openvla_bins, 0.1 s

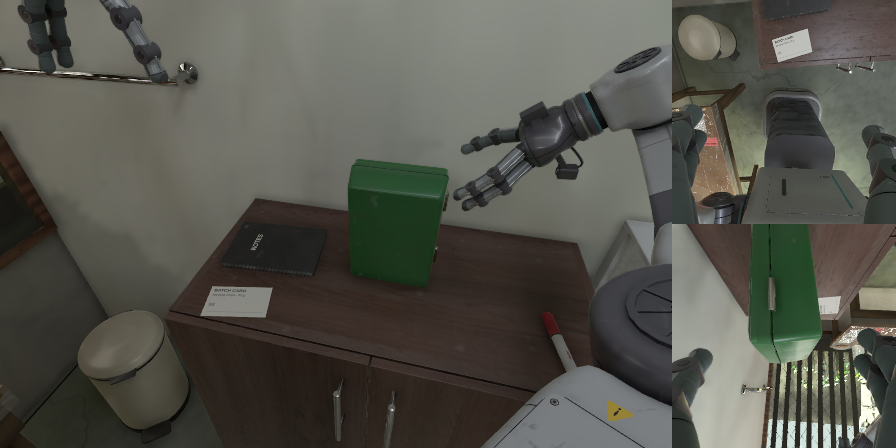R 210 -84 598, -71 35 61, -27 67 -69, 120, tips 0 -70 146, 12 68 147, -12 68 147. L -255 -176 411, 2 79 61, 93 21 -31, 126, tips 0 75 145, 12 -74 147, -12 -74 147. Camera 1371, -2 -79 -61

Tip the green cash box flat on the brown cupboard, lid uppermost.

123 130 132 128 128 128 239 128 129 129 128 127 128 128 127 128 128 128 128 128 128 128 255 128 128 128 128 128 128 128 128 128
